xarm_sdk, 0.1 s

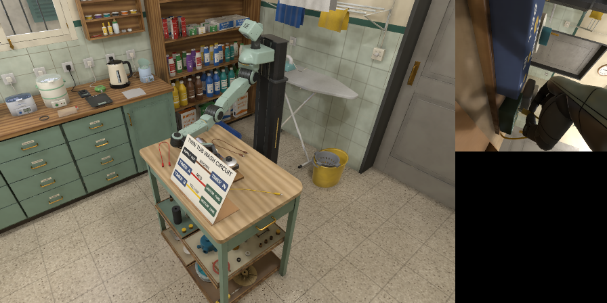R 597 511 81, -8 93 -36, -100 -5 8, 0, tips 23 42 129, 25 66 132, 8 54 76, -14 52 67. Base. Camera 1125 1675 1077, -38 -72 -58, -88 47 -1
arm.set_servo_cartesian([596.8, 511.4, 80.9, 167.1, 68.4, -99.0])
arm.set_gripper_position(0)
arm.move_thumb(22.6, 42.4, 128.7)
arm.move_index(24.8, 65.8, 131.8)
arm.move_middle(8.0, 54.4, 75.7)
arm.move_ring(-13.6, 52.2, 67.4)
base.move(0.0, 0.0, 0.0)

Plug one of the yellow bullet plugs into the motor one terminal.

arm.set_servo_cartesian([595.8, 511.8, 78.9, 166.8, 68.3, -99.4])
arm.set_gripper_position(4)
arm.move_thumb(26.7, 63.3, 116.3)
arm.move_index(28.7, 46.8, 118.8)
arm.move_middle(8.0, 54.4, 75.8)
arm.move_ring(-13.5, 52.2, 66.7)
